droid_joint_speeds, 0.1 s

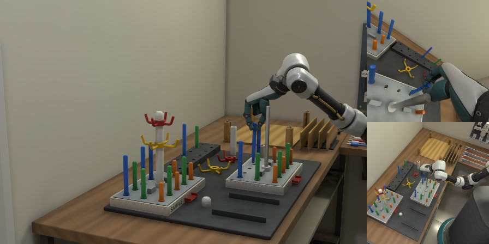R joints 13 13 115 -16 -97 37, 452 -364 162, 4 -7 -100, 73 -68 8, 2, tips 15 38 124, 24 54 125, 6 56 125, -10 43 56, -22 42 51. Torso joints 440. Base. Camera 925 1207 541, -15 -96 -22, -99 16 0

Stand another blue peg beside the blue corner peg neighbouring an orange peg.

[0.00, -0.02, 0.01, -0.02, 0.00, -0.01, 1.00, 0.000, 0.000, 0.000, 0.000, 0.000, 0.000, 0.000, 0.000, 0.000, 0.000, 0.000, 0.000, 0.000, 0.000, 0.000, 0.000, 0.000, 0.000, 0.00]
